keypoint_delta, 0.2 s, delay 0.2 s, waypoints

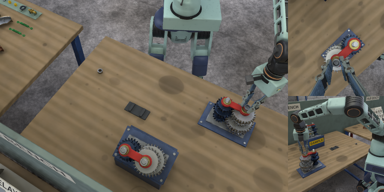R 391 936 535, -14 99 -9, -51 0 86, 23. Base. Camera 1131, 0 85 52, 100 0 0

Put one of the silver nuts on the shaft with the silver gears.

R503501494482500517509500506 B500500500
